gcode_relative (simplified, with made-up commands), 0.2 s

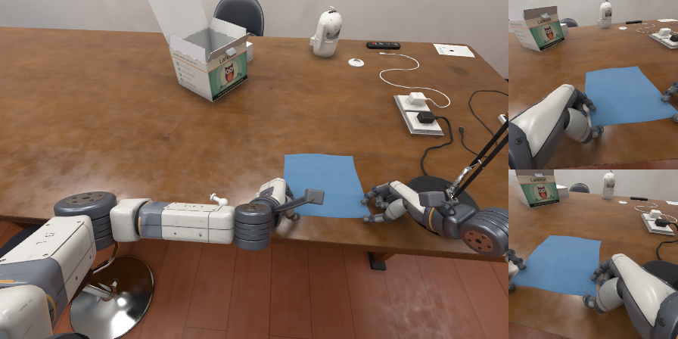R 404 -241 14, 5 54 -84, 99 -12 -2, 18, tips 15 23 124, 16 69 125, 6 43 74, -10 40 66, -22 39 59. L 394 -65 16, 12 -51 -85, -97 -24 0, 18, tips 15 -23 124, 15 -70 125, 6 -44 74, -10 -40 66, -22 -39 60. Camera 114 6 514, 61 5 -79, 8 -100 0

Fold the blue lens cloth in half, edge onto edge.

T1 G91 G1 X0.8 Y1.9 Z-1.8 A0.0 B0.0 C0.0 S18.1
T2 G91 G1 X-0.2 Y-2.1 Z-3.5 A0.0 B0.0 C0.0 S17.9
